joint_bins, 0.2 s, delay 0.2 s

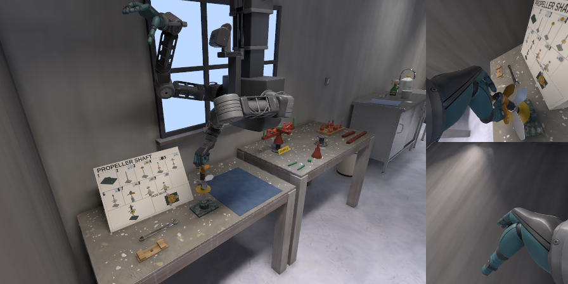R joints 97 12 -34 92 35 -76 37, 566 4 936, 70 42 -58, 56 18 81, 96, tips 15 -12 123, 21 106 124, 4 106 125, -13 107 122. L joints 100 5 -118 129 56 -91 143, 318 -18 277, -1 -1 -100, -97 -22 1, 13, tips 18 -27 106, 18 -67 108, 7 -43 74, -10 -40 66. Torso joints 488. Base. Camera 919 897 851, -55 -75 -37, -80 60 -3

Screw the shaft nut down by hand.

128 128 128 128 128 128 128 255 128 128 128 128 128 128 128 128 128 128 128 128 128 128 128 127 129 128 129 34 128 128 128 128 128 128 128 128 128 128 128 128 128 128 128 128
